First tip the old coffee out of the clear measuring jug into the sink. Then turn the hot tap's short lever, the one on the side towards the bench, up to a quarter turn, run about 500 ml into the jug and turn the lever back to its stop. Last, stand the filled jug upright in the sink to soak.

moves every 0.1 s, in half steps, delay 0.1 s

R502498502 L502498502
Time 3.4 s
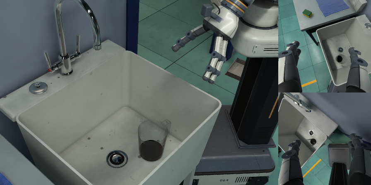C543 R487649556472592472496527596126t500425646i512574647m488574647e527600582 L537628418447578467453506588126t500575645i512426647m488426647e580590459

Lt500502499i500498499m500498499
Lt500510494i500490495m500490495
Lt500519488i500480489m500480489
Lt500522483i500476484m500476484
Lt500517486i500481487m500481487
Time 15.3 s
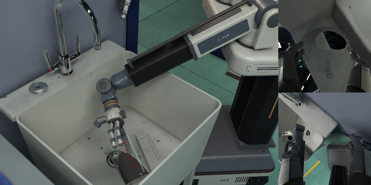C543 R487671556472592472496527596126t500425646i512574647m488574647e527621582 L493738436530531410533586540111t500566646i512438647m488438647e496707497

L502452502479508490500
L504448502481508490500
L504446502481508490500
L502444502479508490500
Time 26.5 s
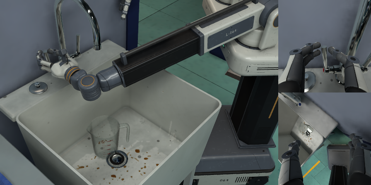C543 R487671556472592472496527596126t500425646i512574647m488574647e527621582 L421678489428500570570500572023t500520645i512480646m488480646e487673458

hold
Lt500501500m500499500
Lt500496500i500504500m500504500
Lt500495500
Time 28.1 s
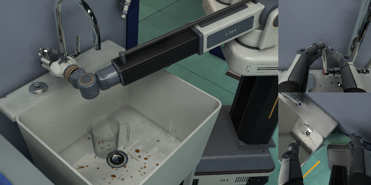C543 R487671556472592472496527596126t500425646i512574647m488574647e527622582 L421678489428500570570500572000t500506645i512493647m488494646e487672459

L524490484500500500500t500478486i500519489m500516491
L535492475t500480488
L543494470i500517492m500517492
L547500466i500515493m500517491
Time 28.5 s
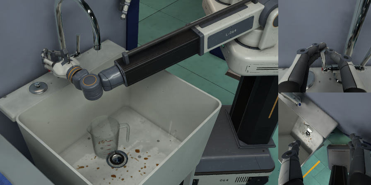C543 R487671556472592472496527596126t500425646i512574647m488574647e527621582 L426678487429500570570500571000t500501643i512497645m488493646e491672457

L547506466t500482489
L547514468i500515492m500519490
L543520470m500520490
L541528472
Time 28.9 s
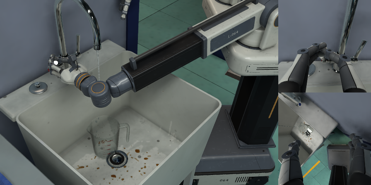C543 R487671556472592472496527596126t500425646i512574647m488574647e527621582 L433681481428499570570501572000t500497642i512497645m488491647e497675452

L535534475
L528532481t500486491
L521526486
L517518492i500516492
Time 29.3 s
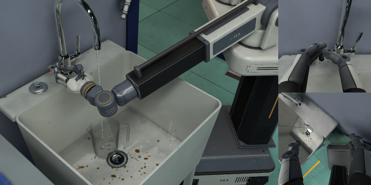C543 R487671556472592472496527596126t500425646i512574647m488574647e527621582 L437687478429499570570501571000t500497641i512497645m488492647e500680449

hold
hold
Lt500489493i500513494m500517491
Lt500495497i500508497m500512494
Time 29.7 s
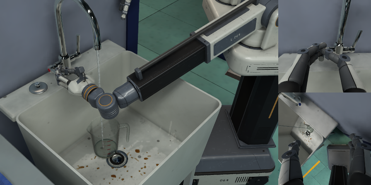C543 R487671556472592472496527596126t500425646i512574647m488574647e527622582 L437687477428499570570501572000t500497641i512497645m488492647e501681449

Lt500501500i500503499m500508496
Lt500506502i500500501m500504498
L504502496t500508502i500497501m500502499
L503502494t500514502i500490501m500496499
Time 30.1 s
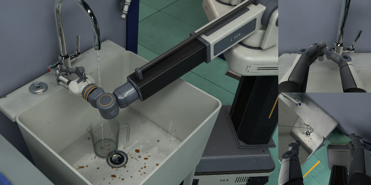C543 R487671556472592472496527596126t500425646i512574647m488574647e527622582 L437687477429499570570501571000t500502643i512496646m488491648e501681449

L501504492t500519502i500484501m500491499
L499508492t500517501i500485501m500489499
L499516494t500510500m500490499
L502522498t500504500i500496500
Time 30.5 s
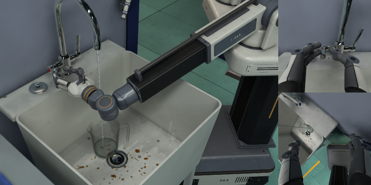C543 R487671556472592472496527596126t500425646i512574647m488574647e527622582 L437690476428500570570500572024t500521645i512480647m488481647e500682448

L504528498m500498500
L504530498m500501500
R502498500 L506532499t500499500
L508534501i500501499
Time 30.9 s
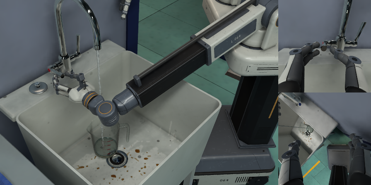C543 R487670556472592472496527596126t500425646i512574647m488574647e527621582 L437696476428500570570500572026t500522645i512479647m488480646e501688447

L508530503
L510522505t500499501
L508512505
hold
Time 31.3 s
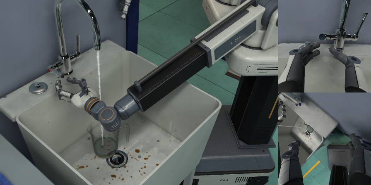C543 R487671556472592472496527596126t500425646i512574647m488574647e527622581 L439702476428500570570500572024t500521646i512480646m488480646e502692448

L502498502
Lt500498499i500501500m500501500
Lt500494499i500504500m500504500
Lt500495500m500504500
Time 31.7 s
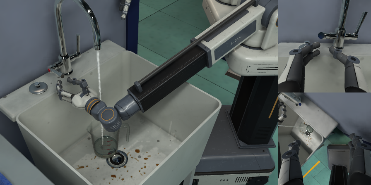C543 R487671556472592472496527596126t500425646i512574647m488574647e527622581 L439702476428500570570500572020t500519645i512481646m488481646e502693448

Lt500496500i500504500m500504500
Lt500496500i500504500m500504500
Lt500496500i500504500m500504500
Lt500496500i500504500m500504500
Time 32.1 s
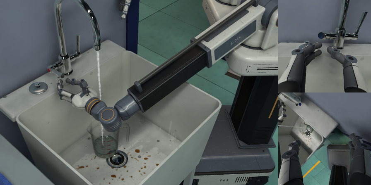C543 R487671556472592472496527596126t500425646i512574647m488574647e527622581 L439702476428500570570500572010t500513645i512486646m488486646e502693448

Lt500496500i500504500m500504500
Lt500496500i500504500m500504500
Lt500496500i500504500m500505500
Lt500496500i500504500m500505500
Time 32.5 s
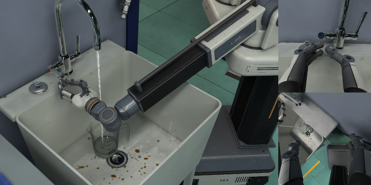C543 R487671556472592472496527596126t500425646i512574647m488574647e527622581 L439702476428500570570500572000t500508645i512491646m488491646e502693448

Lt500497500i500504500m500505500
Lt500499500i500501500m500501500
Lt500493497i500506498m500506498
Lt500485492i500512494m500512494
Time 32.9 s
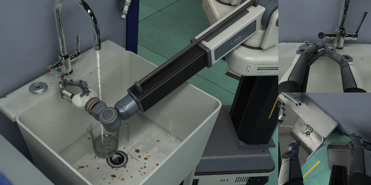C543 R487671556472592472496527596126t500425646i512574647m488574647e527622581 L439702476428500570570500572000t500505645i512494646m488495646e502693448

Lt500479488i500516492m500516492
Lt500487493i500510495m500510495
Lt500494497i500504498m500505498
Lt500501500i500500501m500500501
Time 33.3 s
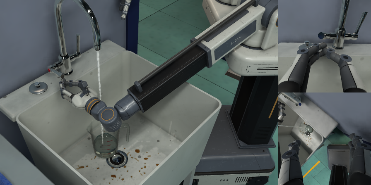C543 R487671556472592472496527596126t500425646i512574647m488574647e527622581 L439702476428500570570500572000t500502643i512496645m488497645e502693448

Lt500502500i500499500m500499500
hold
hold
Lt500499500
